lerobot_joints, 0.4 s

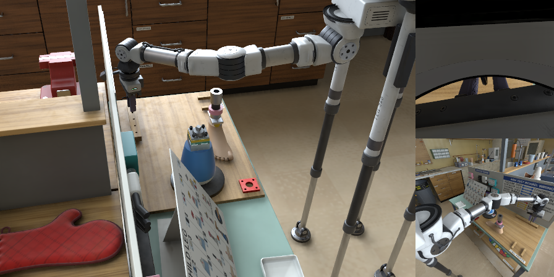R joints -8 86 94 49 -90 -84 -51, 898 -190 864, 1 -1 -100, 18 -98 1, 22. Torso joints 667. Base. Camera 989 1281 1865, -20 -76 -62, -97 23 3
{"j1.pos": -8.5, "j2.pos": 86.5, "j3.pos": 94.5, "j4.pos": 48.9, "j5.pos": -90.3, "j6.pos": -83.6, "j7.pos": -50.9, "grip.pos": 20, "t1.pos": 667.4, "forward.pos": 0.0, "left.pos": 0.0, "turn_left.pos": 0.0}

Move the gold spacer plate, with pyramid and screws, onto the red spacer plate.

{"j1.pos": -12.0, "j2.pos": 91.7, "j3.pos": 90.8, "j4.pos": 54.2, "j5.pos": -91.8, "j6.pos": -89.5, "j7.pos": -51.8, "grip.pos": 57, "t1.pos": 665.8, "forward.pos": -0.1, "left.pos": 0.1, "turn_left.pos": 0.0}
